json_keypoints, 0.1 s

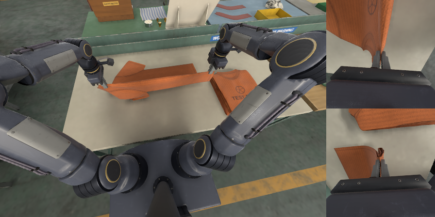R 499 -380 180, 7 0 -100, -100 0 -7, 3. L 499 228 180, 6 0 -100, -100 0 -6, 4. Base. Camera 37 -12 672, 47 -8 -88, -18 -98 0
{"right": {"points": [490.7, -379.7, 299.6, 510.3, -379.7, 180.6, 487.0, -379.8, 179.1]}, "left": {"points": [491.2, 228.2, 299.3, 486.8, 227.8, 178.8, 510.6, 227.8, 180.3]}, "base": [0.0, 0.0, 0.000]}

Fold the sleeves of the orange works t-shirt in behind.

{"right": {"points": [473.1, -379.9, 287.6, 494.4, -379.4, 169.0, 473.9, -379.4, 167.1]}, "left": {"points": [473.6, 228.1, 287.5, 473.8, 228.1, 167.0, 494.7, 228.1, 168.9]}}
